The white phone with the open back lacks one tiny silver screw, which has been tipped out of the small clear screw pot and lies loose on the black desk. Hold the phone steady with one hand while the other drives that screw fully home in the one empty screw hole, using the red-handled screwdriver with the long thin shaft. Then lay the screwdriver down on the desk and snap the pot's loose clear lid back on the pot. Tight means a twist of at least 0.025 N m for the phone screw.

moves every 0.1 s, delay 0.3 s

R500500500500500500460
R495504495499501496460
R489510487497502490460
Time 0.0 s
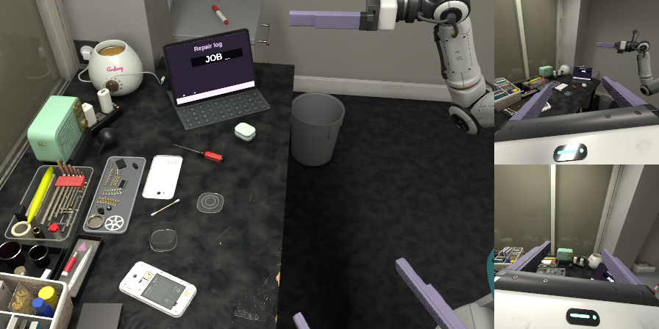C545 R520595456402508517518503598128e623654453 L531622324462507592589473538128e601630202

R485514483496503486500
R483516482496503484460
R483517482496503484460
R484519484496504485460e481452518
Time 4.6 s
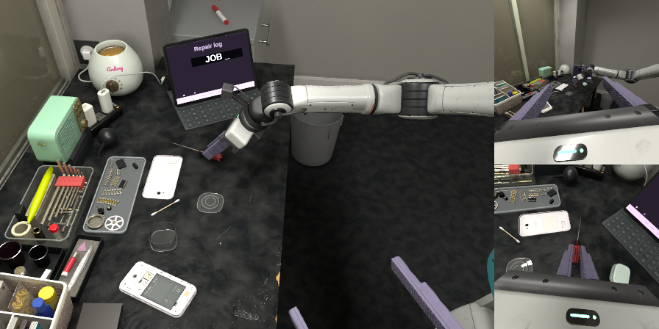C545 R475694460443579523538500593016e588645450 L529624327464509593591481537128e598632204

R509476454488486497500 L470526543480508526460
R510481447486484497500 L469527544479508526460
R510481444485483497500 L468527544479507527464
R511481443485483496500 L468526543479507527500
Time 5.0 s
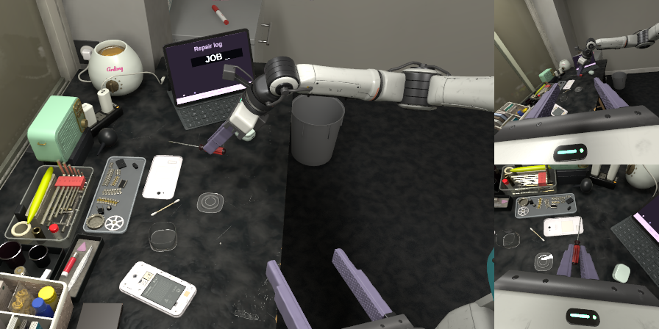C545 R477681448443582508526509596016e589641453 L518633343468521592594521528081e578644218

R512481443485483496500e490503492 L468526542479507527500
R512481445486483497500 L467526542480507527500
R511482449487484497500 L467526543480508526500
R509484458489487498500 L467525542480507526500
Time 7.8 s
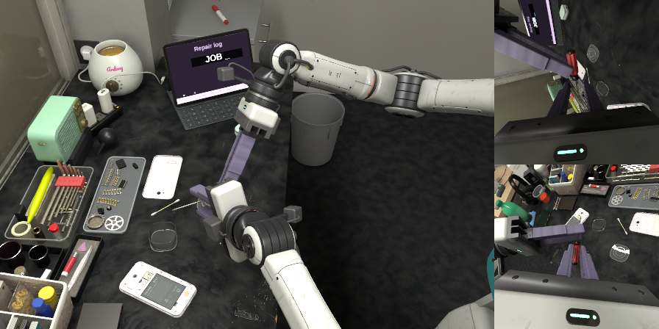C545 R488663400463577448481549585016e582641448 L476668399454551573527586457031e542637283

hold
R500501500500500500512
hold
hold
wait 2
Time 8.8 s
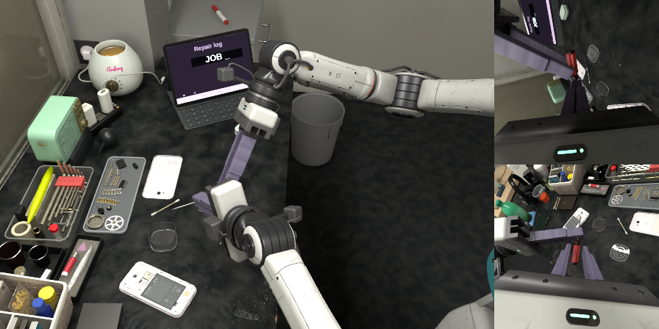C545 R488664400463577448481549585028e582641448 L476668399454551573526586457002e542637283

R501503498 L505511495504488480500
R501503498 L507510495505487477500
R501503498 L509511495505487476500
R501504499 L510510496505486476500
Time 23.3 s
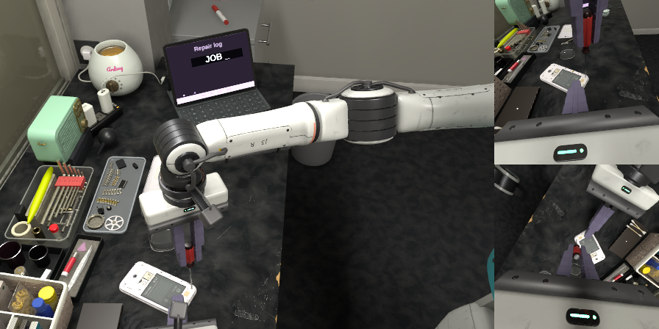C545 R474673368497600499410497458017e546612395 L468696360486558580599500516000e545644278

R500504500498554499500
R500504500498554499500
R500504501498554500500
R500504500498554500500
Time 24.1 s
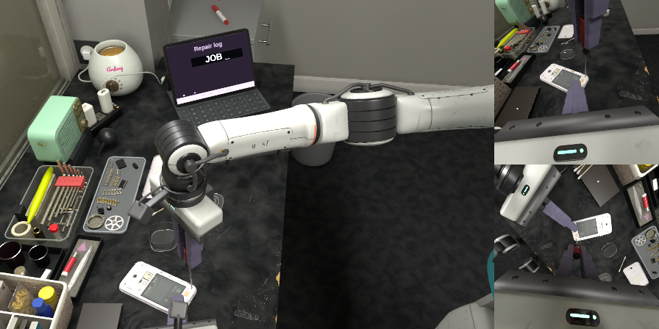C545 R474673368496600499441498580017e546613396 L468696360486558580599500516000e545644278

R499502500498554500500
R499502500498553499500
R499502501498553499500
R500502500498553500500
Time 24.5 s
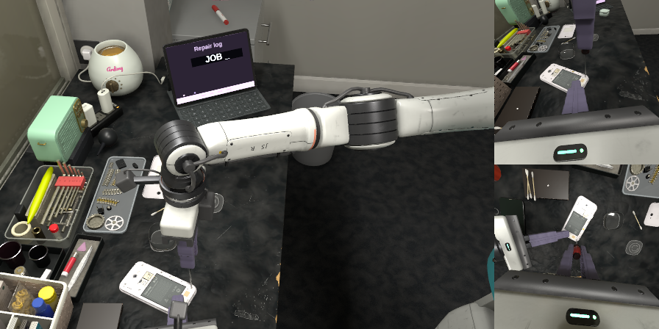C545 R474673368496600499519501598017e546614394 L468696360486558580599500516000e545644278

R500502500498553500500
R500502501498553500500
R499502500498554499500
R499502501498554499500
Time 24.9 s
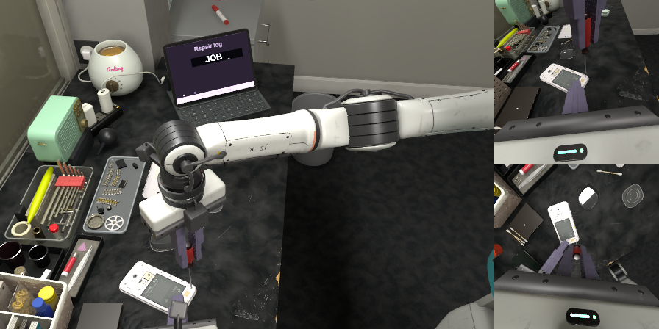C545 R474673368496600500585503553017e547615393 L468696360486558580599500516000e545644278

R500502500498553500500e500507497
R500502501498553500500
R500502501498550499500
R500502500499531499500
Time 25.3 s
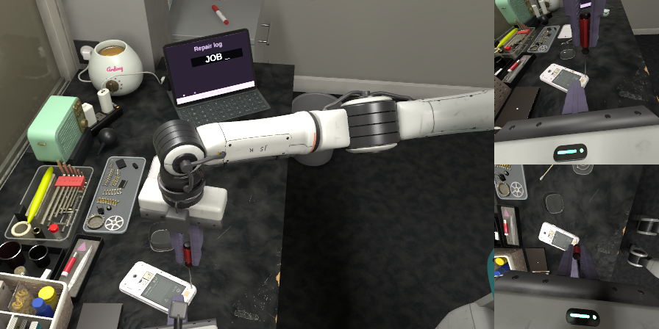C545 R474673368497600499596503474017e547615392 L468696360486558580599500516000e545644278

R500502500500510500500
hold
hold
hold
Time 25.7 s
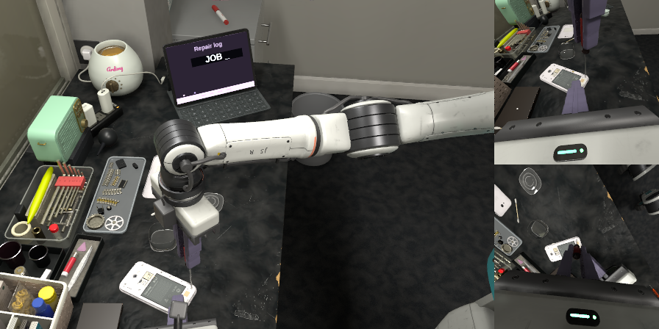C545 R474673368497600499559501419017e547616391 L468696360486558580599500516000e545644278

R500499500
R500497500
R499497500500494500500
R499499500500485500500
R499500500501468500500
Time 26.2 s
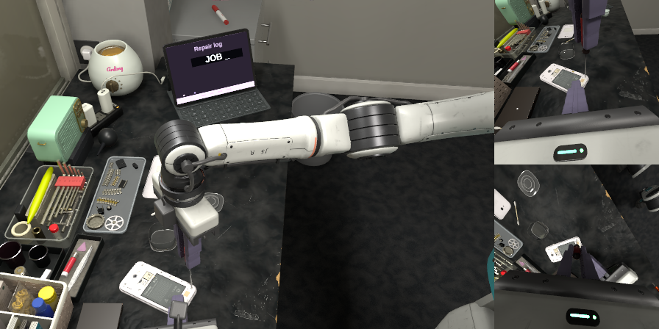C545 R474673368497600499558502419017e547617392 L468696360487558580599500516000e545644278

R499500500502452500500
R500500500502446501500
R500500499502444501500
R500501500502444500500
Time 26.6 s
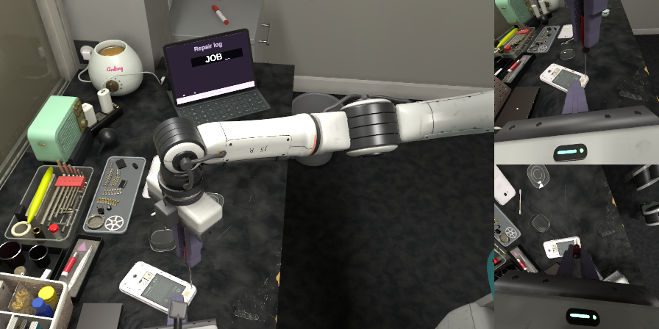C545 R474672368497600499578502437017e547615392 L468696360487558580599500516000e545644278

R499500500502444500500
R499500499502444500500
R499500500502444501500
R500500500502444501500
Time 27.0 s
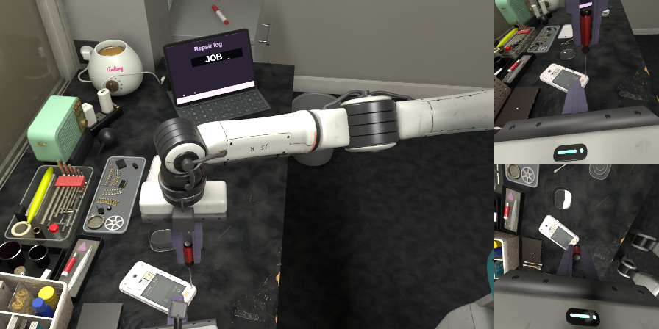C545 R474672368497600499599503517017e547614393 L468696360487558580599500516000e545644278

R500501500502444500500
R500500500502444500500e500501499
R500500500502443500500
R500501500502443500500
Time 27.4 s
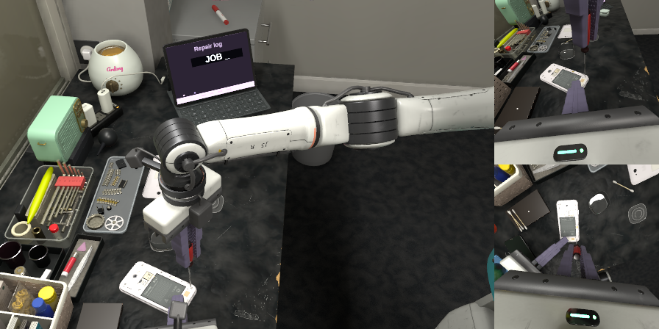C545 R474672368496600500551502586017e546614394 L468696360487558580599500516000e545644278

R499500500502444500500
R499500500502444500500
R500500500502444500500
R500501500502444500500
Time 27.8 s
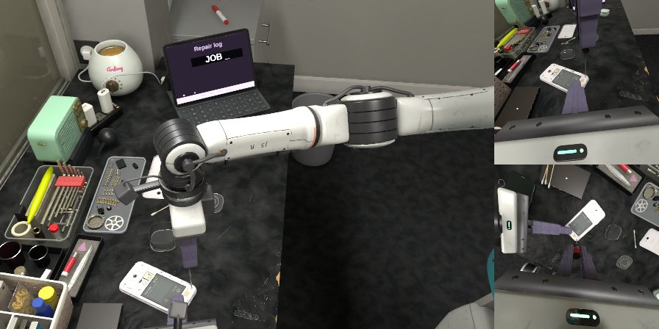C545 R474673368497600499467499594017e546613394 L468696360487558580599500516000e545644278

R500500501501444500500
R500500501501444500500
R500500500502443500500
R500500500502443501500
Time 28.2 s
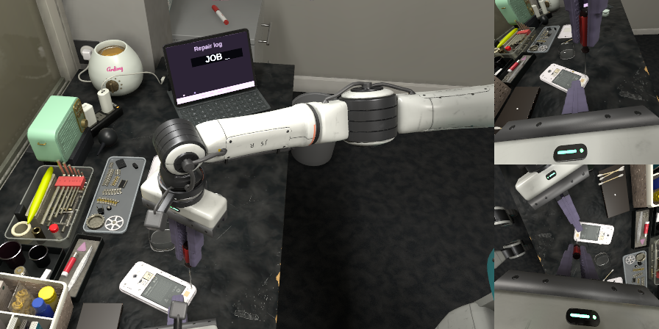C545 R474672368497600500407497536017e546612394 L468696360487558580599500516000e545644278

R500500500502444501500
R500501501502444500500
R499500500502444500500e500500496
R500500499502444500500
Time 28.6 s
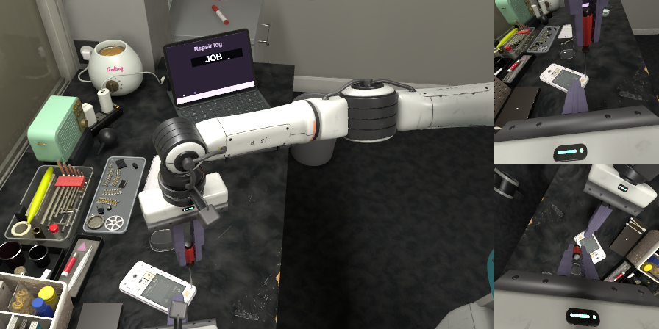C545 R474672368496600499413496452017e546611396 L468696360487558580599500516000e545644278

R500501500503448500500
R499500500502468500500
R499500500500489500500
hold
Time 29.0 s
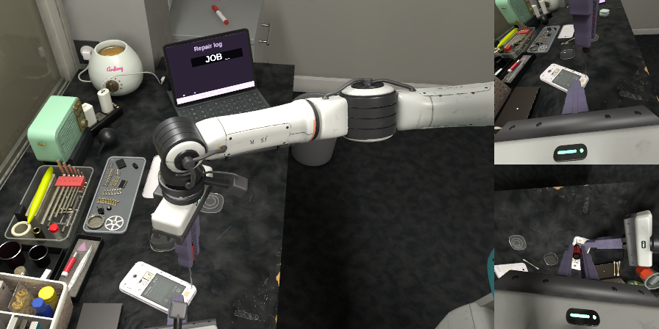C545 R474672368497600499480498402017e546611396 L468696360487558580599500516000e545644278

R500501501500500500500
hold
R500501500
R500502500500505500500
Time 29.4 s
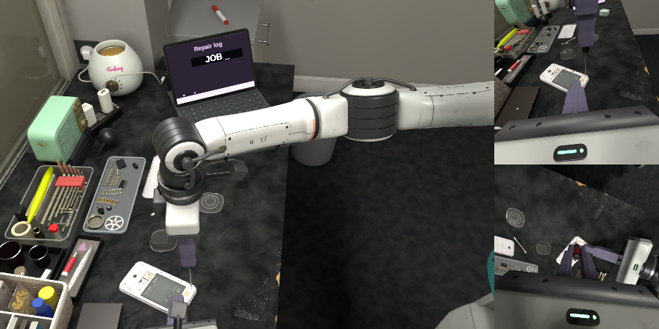C545 R474672368497600499509499400017e546610395 L468696360487558580599500516000e545644278

R500503500500511500500
R500503500499518500500
R500503500499525500500
R500504500499534500500
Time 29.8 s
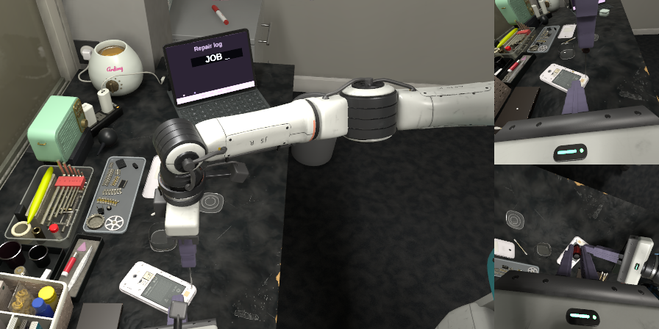C545 R474673368497600500503500400017e546610395 L468696360487558580599500516000e545644278

R500505500498542499500
R500505500498549499500
R500505500498553499500
R500505500498554500500
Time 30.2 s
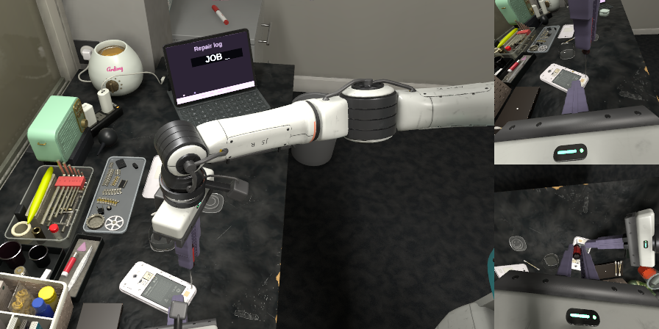C545 R474673368496600500460498408017e546611396 L468696360486558580599500516000e545644278

R500505500498555500500
R500505500497556499500
R500505500497556499500e501508498
R500505500498555499500
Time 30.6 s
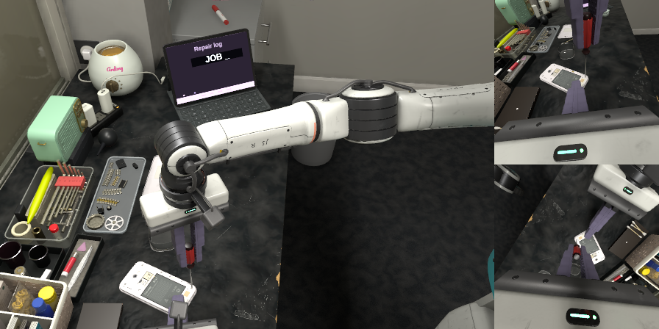C545 R474673368496600500406496466017e546612395 L468696360486558580599500516000e545644278

R500505500498555499500
R500505500498555500500
R500505500498555500500
R499505501497556499500
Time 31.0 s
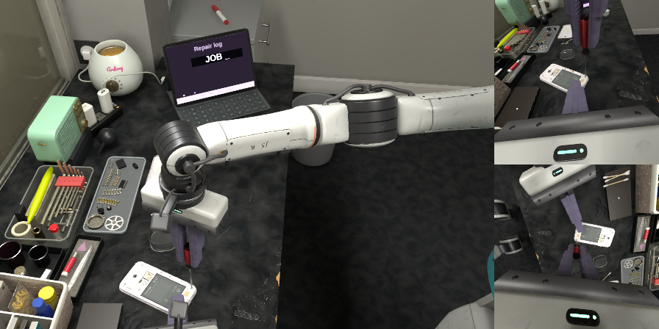C545 R474673368496600500412497548017e546613394 L468696360486558580599500516000e545644278

R499505501497556499500
R499505500498555499500
R500505500498555500500
R500505500498555500500
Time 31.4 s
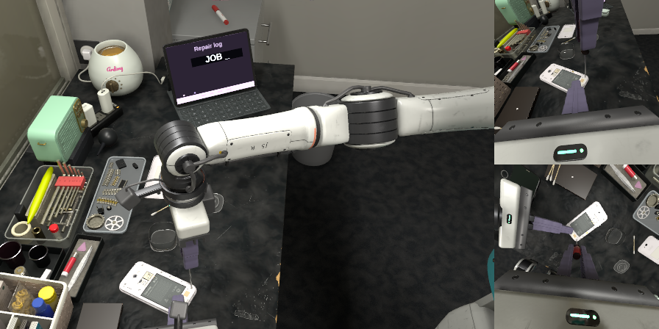C545 R474673368496600499479500598017e546614394 L468696360486558580599500516000e545644278

R499505501498555499500
R499505501498556499500
R500505501498556500500e500508498
R500505501498555500500
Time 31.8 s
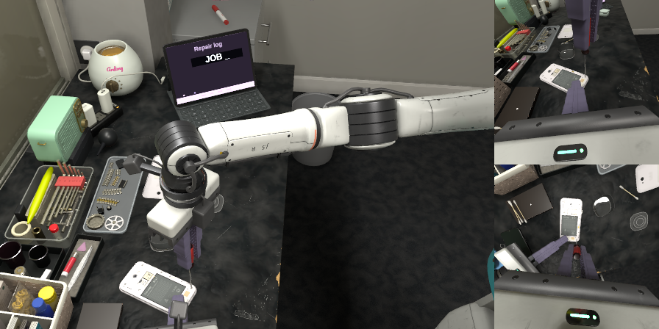C545 R474673368496600499559503581017e546614394 L468696360486558580599500516000e545644278

R500505501498555499500
R500505501498556499500
R500505501498556499500
R500505501498555499500
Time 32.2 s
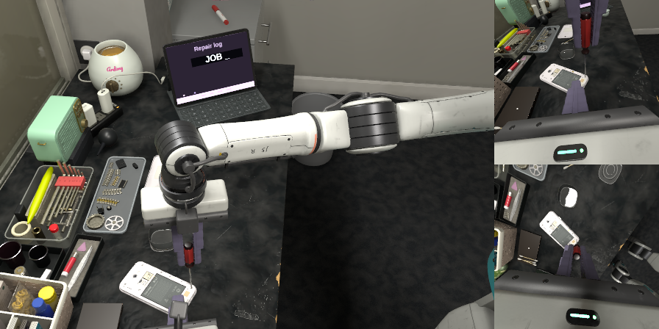C545 R474673368496600500599504509017e547616393 L468696360486558580599500516000e545644278

R500505501498551499500
R500505500499532500500
R500505500500511500500
hold
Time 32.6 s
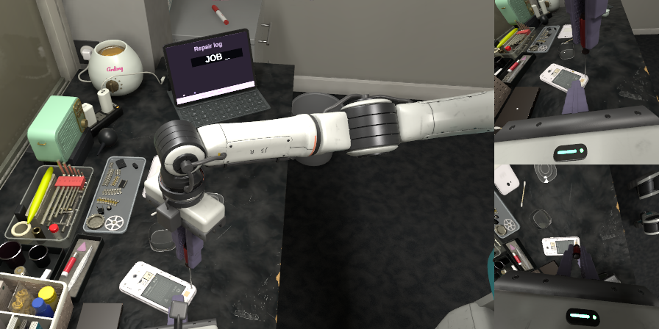C545 R474673368497600499573502432017e547616392 L468696360486558580599500516000e545644278

hold
R500501501
R499497500
R499497500500494500500
R500498500500485500500
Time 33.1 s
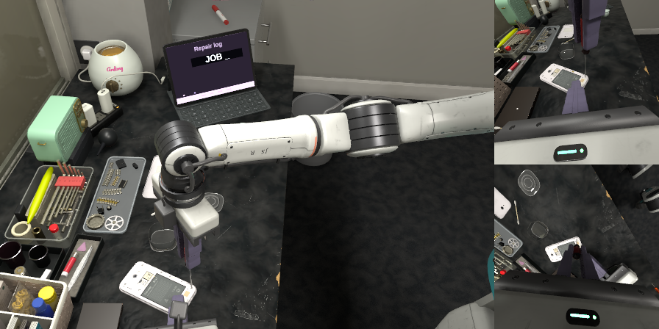C545 R474673368496600500559502419017e547616392 L468696360486558580599500516000e545644278

R500500500501468500500
R499500500502452500500
R499500500502446500500
R499500500502444500500
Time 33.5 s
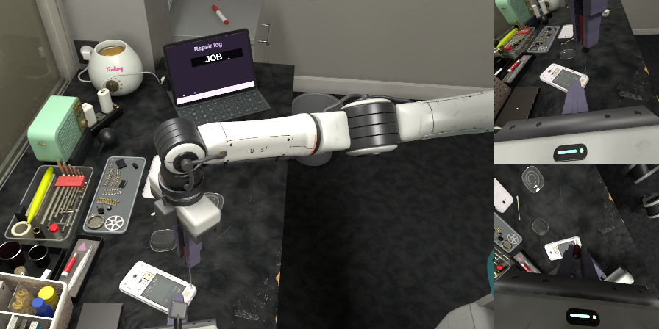C545 R474673368496600499567502426017e547616392 L468696360486558580599500516000e545644278

R500500500502444501500e499503501
R500500500502444501500
R500501500502444500500
R499500500502444500500
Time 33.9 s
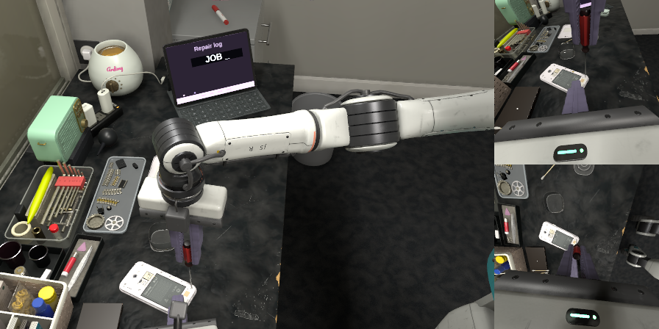C545 R474672368497600500600503496017e546614392 L468696360487558580599500516000e545644278

R499500499502444501500
R500501500502444501500
R500501500502444500500
R500500500502444500500
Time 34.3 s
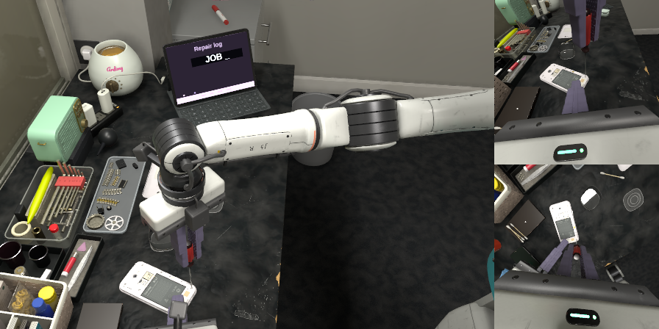C545 R474672368497600500568503574017e546614393 L468696360487558580599500516000e545644278

R500500500502444500500
R500500500502444500500
R499500500502443500500
R500500500502443500500
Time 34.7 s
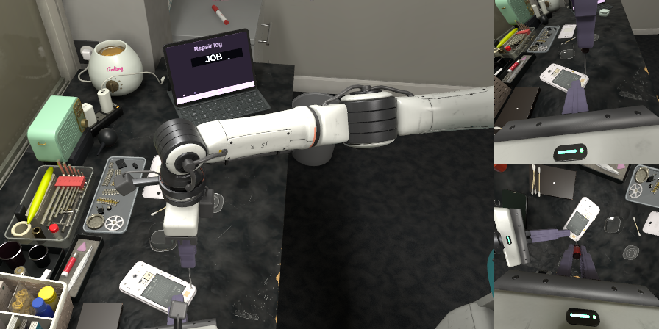C545 R474672368496600500488500599017e546613394 L468696360487558580599500516000e545644278

R500500500502444500500e500501499
R500500501502444500500
R501501500502444500500
R500501500502444500500
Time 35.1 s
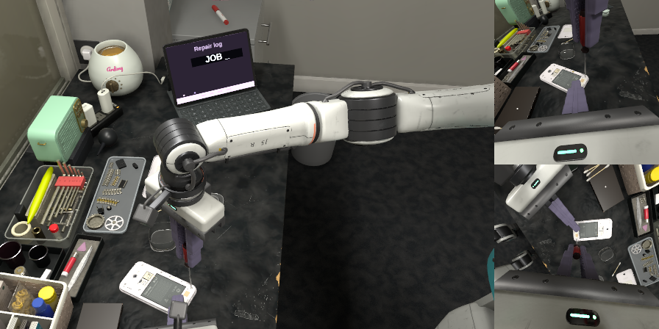C545 R474672368496600499416497554017e546612395 L468696360487558580599500516000e545644278

R499501500502444500500
R499500500502444500500
R500500500502444500500
R500500500502443500500
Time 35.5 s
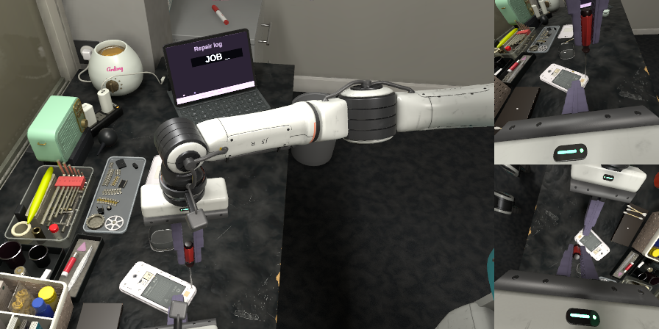C545 R474673368496600499404496471017e546612395 L468696360487558580599500516000e545644278

R499500500502443500500
R499500500502448501500
R500500500501468501500
R500501501501489500500
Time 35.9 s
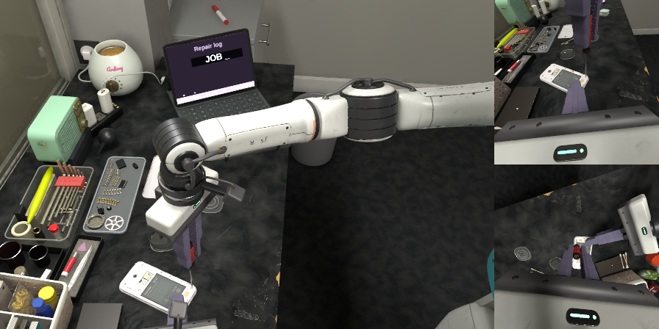C545 R474672368497600499460498408017e546610395 L468696360487558580599500516000e545644278

hold
hold
R500501500499505500500
R500503500499511500500
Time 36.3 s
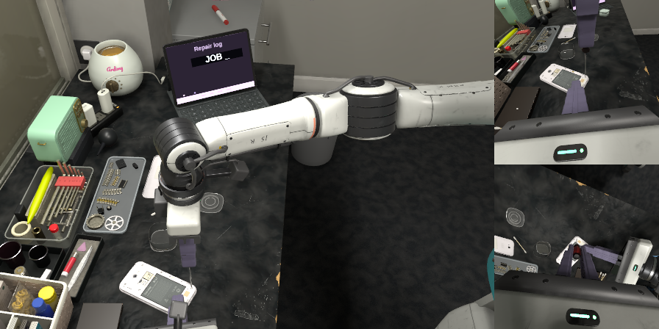C545 R474673368496600500510500400017e546610396 L468696360487558580599500516000e545644278

R500504500499518500500
R500504500499525500500
R500504501499534499500
R500505501498542499500e500506497
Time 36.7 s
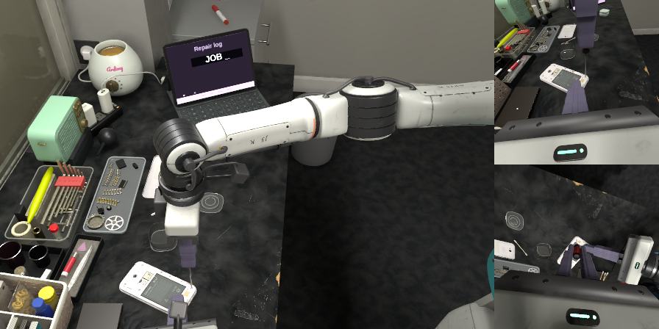C545 R474673368496600499502499400017e546610396 L468696360487558580599500516000e545644278

R500506500498549499500
R501506500498553499500
R500505500498555499500
R500505500498555499500
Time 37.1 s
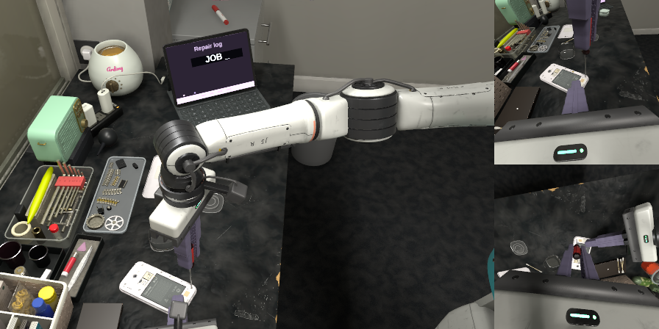C545 R474673368496600499453497412017e546611396 L468696360486558580599500516000e545644278

R500506500498555499500
R500506500498555499500
R500505500498556499500
R500505500498556500500
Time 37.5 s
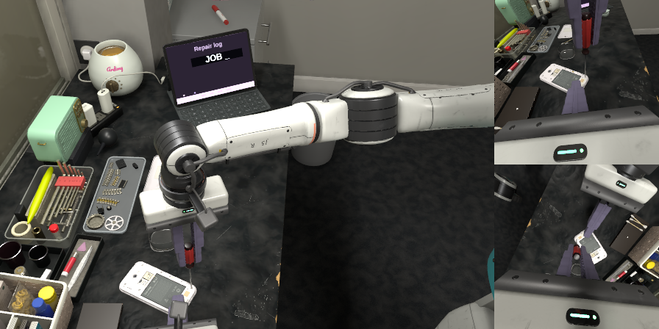C545 R474673368496600499403496475017e546612395 L468696360486558580599500516000e545644278

R500506500498555500500e501509499
R500505500497555499500
R500505500497555499500
R500505500498555500500
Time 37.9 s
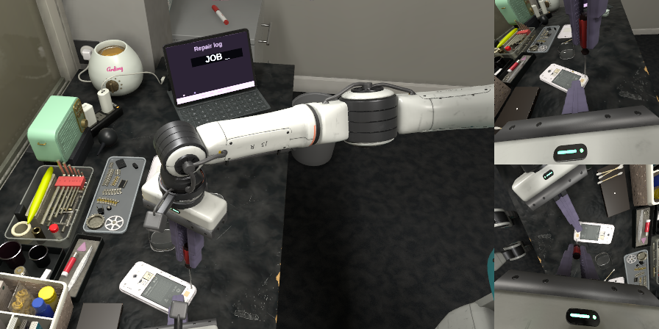C545 R474673368496600500418497557017e546612395 L468696360487558580599500516000e545644278

R500505500498556500500
R499505500497556499500
R499505500497555499500
R499505500498555500500
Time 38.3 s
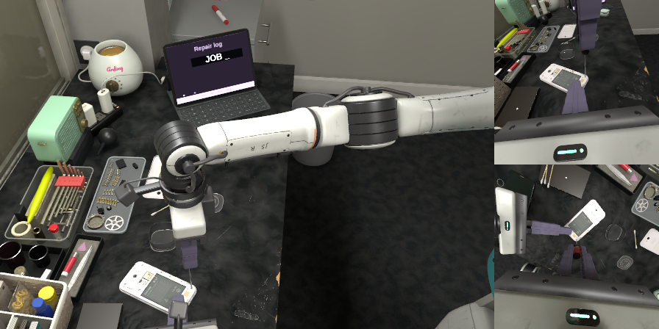C545 R474673368496600500488500599017e546614394 L468696360486558580599500516000e545644278

R500505500498555500500
R499505500498555500500
R499505500498555499500
R499505500498556499500
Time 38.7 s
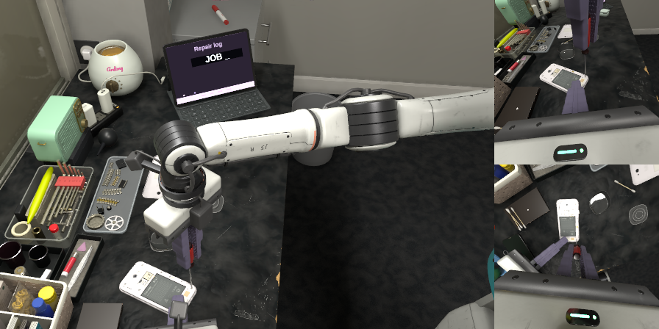C545 R474673368496600500567503574017e546614393 L468696360486558580599500516000e545644278

R500505501498556500500e501509498
R500505501498555500500
R500505501498555500500
R500505501498552499500
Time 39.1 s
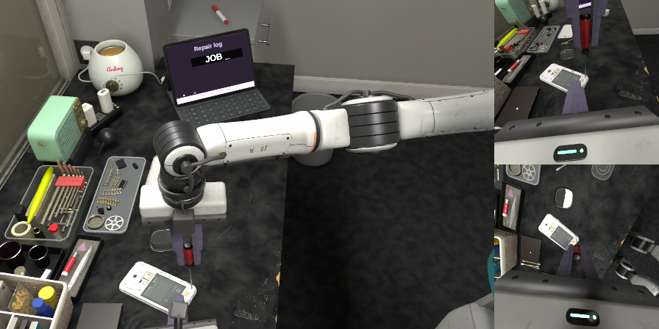C545 R474673368497600500600503499017e546614392 L468696360486558580599500516000e545644278

R499505501499532499500
hold
R500505500500502500500
hold
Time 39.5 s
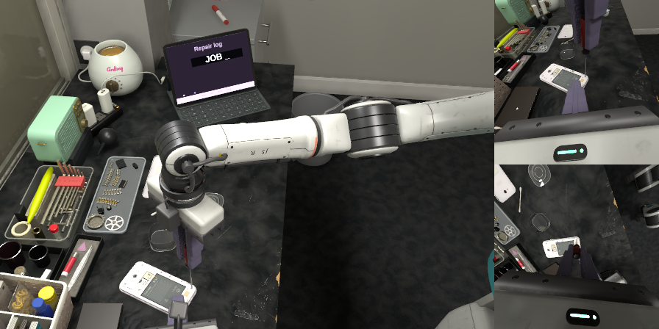C545 R474673368496600499567502426017e547617391 L468696360486558580599500516000e545644278

R500505501
hold
hold
R500501500
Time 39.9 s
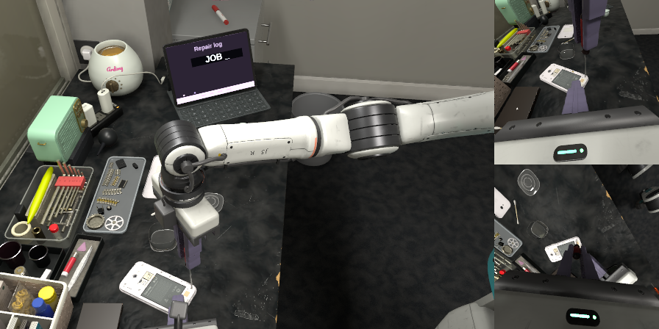C545 R474673368496600499559501419017e547616391 L468696360486558580599500516000e545644278

R499497500501498500500
R499496500501493500500
R500497500500486500500
R500500500501469500500
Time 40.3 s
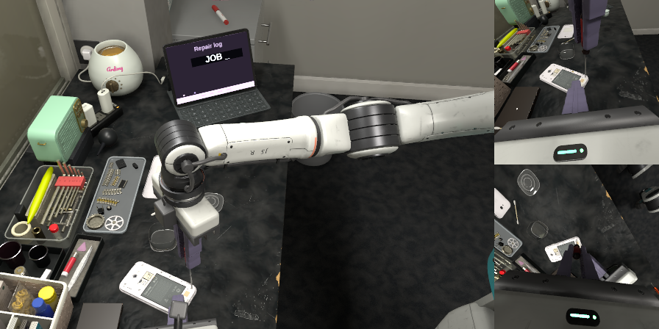C545 R474673368497600499559501420017e547617392 L468696360487558580599500516000e545644278

R499501500502452500500
R499500500502446500500
R500500500502444500500
R499501500502444501500
